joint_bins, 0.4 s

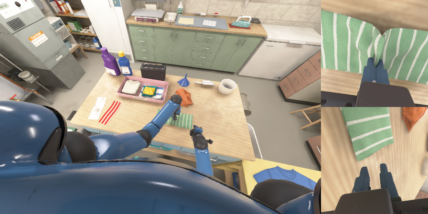R joints -10 -23 113 -11 -45 -74, 444 -182 62, 72 -1 -70, 70 -2 72, 22. L joints -26 21 76 0 -97 26, 517 2 59, 1 0 -100, -1 -100 0, 4. Torso joints 840. Base. Camera 98 14 851, 52 11 -85, 21 -98 0

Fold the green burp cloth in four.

128 128 128 128 128 128 60 128 128 117 128 139 128 16 128 128 128 128
